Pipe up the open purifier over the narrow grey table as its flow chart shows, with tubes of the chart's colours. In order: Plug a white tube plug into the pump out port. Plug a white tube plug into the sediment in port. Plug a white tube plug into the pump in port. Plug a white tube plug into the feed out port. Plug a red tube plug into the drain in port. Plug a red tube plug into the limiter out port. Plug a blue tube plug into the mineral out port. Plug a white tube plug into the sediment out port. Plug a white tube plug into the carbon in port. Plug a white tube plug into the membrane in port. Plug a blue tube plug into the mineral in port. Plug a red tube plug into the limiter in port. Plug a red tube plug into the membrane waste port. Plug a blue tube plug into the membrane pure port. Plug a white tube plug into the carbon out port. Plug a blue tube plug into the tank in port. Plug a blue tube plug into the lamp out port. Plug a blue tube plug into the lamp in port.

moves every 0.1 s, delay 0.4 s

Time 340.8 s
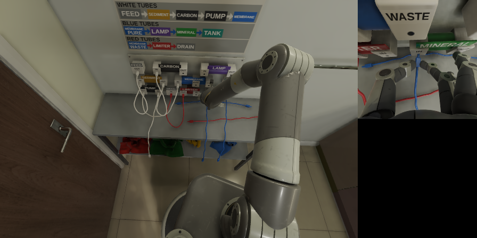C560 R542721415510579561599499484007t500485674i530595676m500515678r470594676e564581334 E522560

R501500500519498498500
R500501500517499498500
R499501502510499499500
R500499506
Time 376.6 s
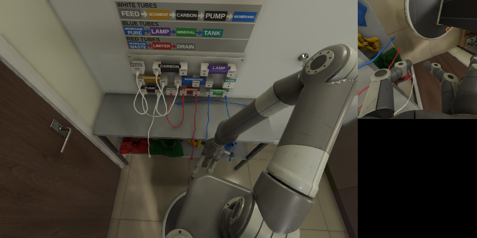C560 R529729320476596486463477410026t500474676i530625657m500523678r470625657e584572322 E522560

R513546508511510512500e536562501
R507550512512508511500e543570491
R503552514512507511500e540572485
R497551516511507509500e527570484
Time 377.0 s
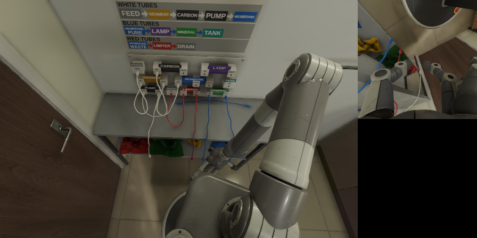C560 R533745318458591501448476418026t500474676i530625657m500523678r470625657e580584329 E522560

R491550518509506507500e516566484
R486541517506504505500e504553489
R485529514504502503500
R488518510
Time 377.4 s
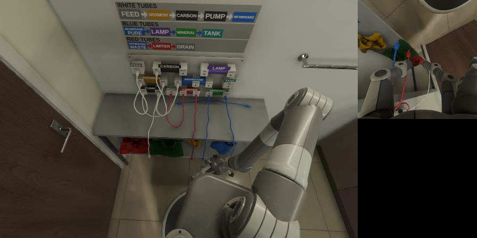C560 R535768323444580521442480421026t500474676i530625657m500523678r470625657e596614327 E522560

R493510506
R497504503
R498501501500501500500
hold
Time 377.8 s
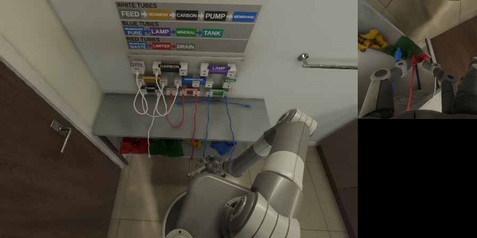C560 R529784330440574529440482422026t500474676i530625657m500523678r470625657e599637322 E522560

hold
R499500502501497500500
R498501505501494501500
R497503509501490502500
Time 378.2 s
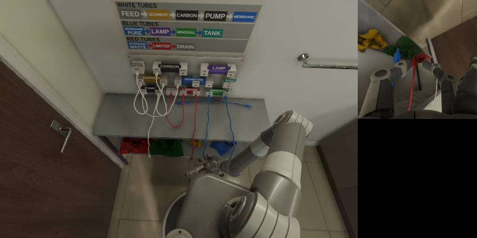C560 R528786331440574530439482423026t500474676i530625657m500523678r470625657e597640322 E522560

R497504511502486503500
R497504512503485503500
R496504512502486503500
R493504512501486504500
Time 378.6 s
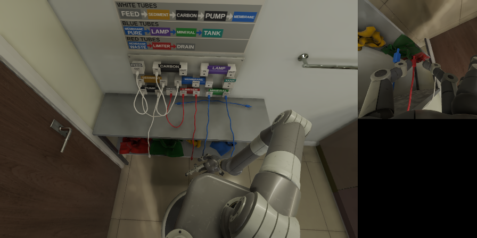C560 R527786333438573527444483419026t500474676i530625657m500523678r470625657e596640323 E522560

R490504512501487503500
R487503509501492502500
R488501505501497501500
R491500502
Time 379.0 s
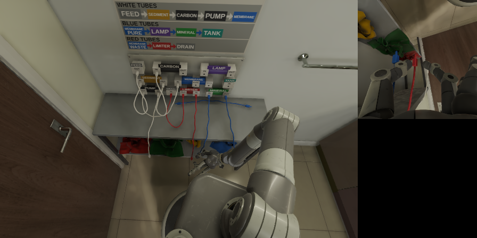C560 R525787338429569515465483408026t500474676i530625657m500523678r470625657e588641327 E522560

R495499501t500503500m500495500
R497500501t500504500
R499500501500500499500m500495500
Rt500504501m500494500
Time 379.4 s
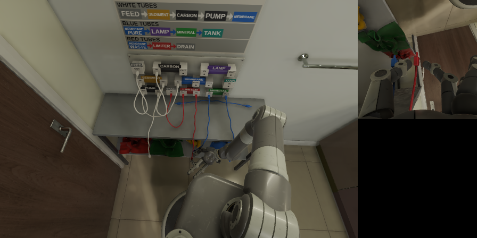C560 R520788340426567508475483405026t500474676i530625657m500523678r470625657e580644331 E522560

Rt500504501m500495500
Rt500504500m500494500
R500499500499500499500t500502499m500497499
Rt500510496i500497503m500484493r500497503
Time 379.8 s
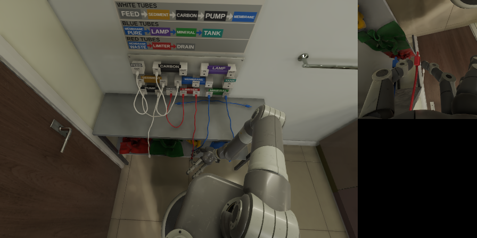C560 R519789341427567508475484405018t500477675i530625657m500519678r470625657e579644331 E522560

Rt500519492i500493506m500471486r500493506
Rt500524489i500493506m500463480r500493506
Ri500492506r500492506
Ri500492506r500492506
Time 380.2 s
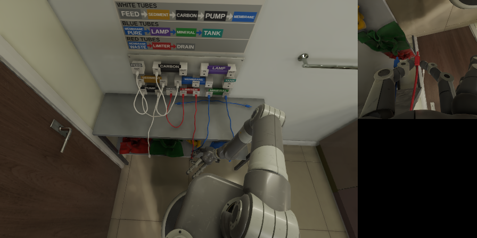C560 R519788341427568507475483405012t500480676i530625657m500516679r470625657e578643332 E522560

R500499500i500492506r500492506
R502491498501499497500i500492505r500492505
R505481495501498493500i500492505r500492505
R508467492502497487500i500492505r500492505
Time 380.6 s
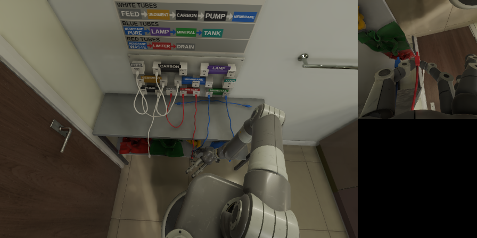C560 R519788341427568507475483405007t500484675i530616664m500514678r470616664e578643332 E522560

R510457490502495483500i500492505r500492505
R510452490501494483500i500492504r500493504
R510452491500493483500
R510453493500491483500
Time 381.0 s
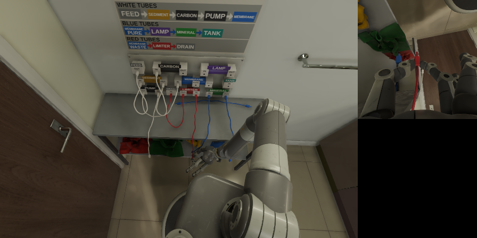C560 R521783339433574507475486404007t500484675i530607670m500514678r470607670e579636333 E522560

R510456496500490485500i500496501
R507467499500491489500
R506478501499493493500
R504484501499494495500
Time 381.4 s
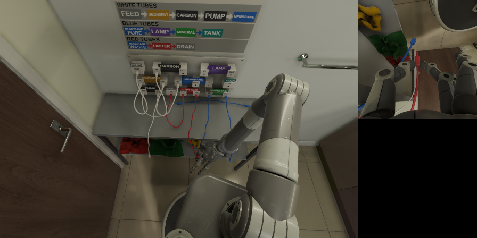C560 R526762335454589503482494402007t500484674i530598675m500514678r470599675e578608336 E522560

R504485501499494495500
R503485502500494495500e496483494
R505484504500494495500e465477499
R503484502499493495500e445476501
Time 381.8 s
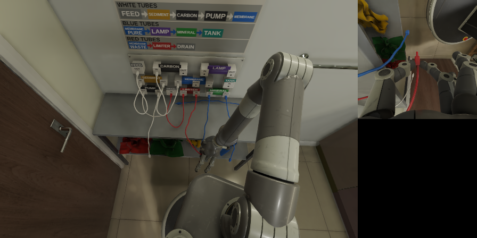C560 R529750335467594499492496400007t500484674i530594676m500514678r470599675e567587335 E522560

R503484503499493495500e444479499
R504483504499492495500e449481495
R506479507498489494500e448481491
R507475510498485493500e443481487
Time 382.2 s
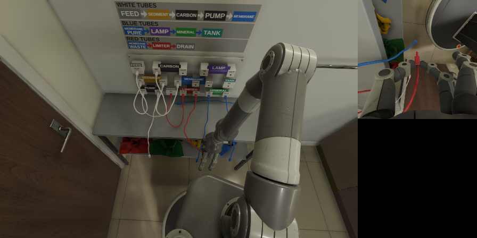C560 R531742336475597495503496400007t500484674i530594676m500514678r470599675e562578333 E522560

R506472512498483492500e442482483
R506472512499483491500e448484480
R506472513500483491500e455486479
R505472513501483491500e461487478
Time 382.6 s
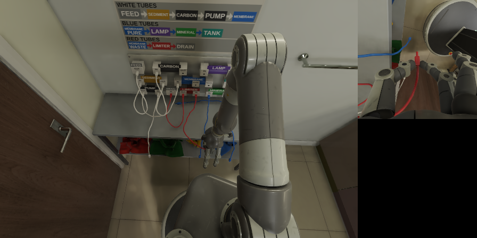C560 R534733338484598491517493402007t500484674i530594676m500514678r470599675e539569331 E522560

R504473514502484491500e466487477
R504473515503484491500e471488477
R503473516504484491500
R502473516506484491500
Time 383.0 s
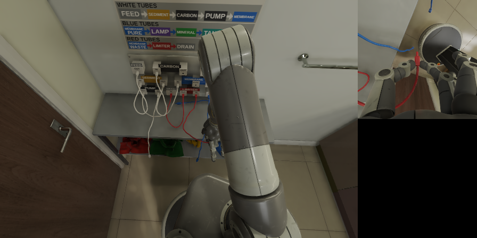C560 R537720344500599488541489409007t500484674i530594676m500514678r470599675e518561322 E522560

R501473517507484492500
R500473518509485493500
R500475520510485493500
R499477521510485494500
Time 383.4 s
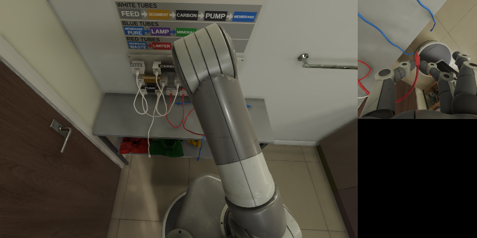C560 R539708350515599495561487422007t500484674i530594676m500514678r470599675e506555312 E522560

R498480522511486495500
R499484524511486495500
R499488526511486496500
R499492528512485497500
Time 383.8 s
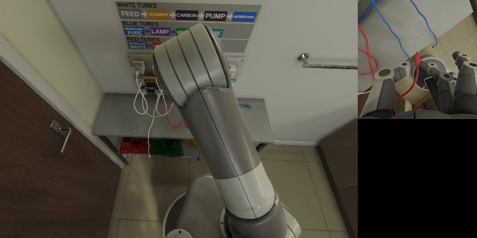C560 R539696359525596514576489436007t500484674i530594676m500514678r470599675e499548301 E522560

R500498530512485498500
R500503532511485498500
R500508536511485499500
R499511540511485501500e531512532
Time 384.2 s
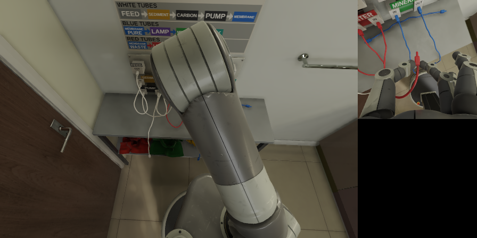C560 R539690369526591532587493451007t500484674i530594676m500514678r470599675e499545297 E522560

R501512545509487501500e529517533
R501512549507490501500e527521531
R501511544505493501500e521520525
R502508534e514516518
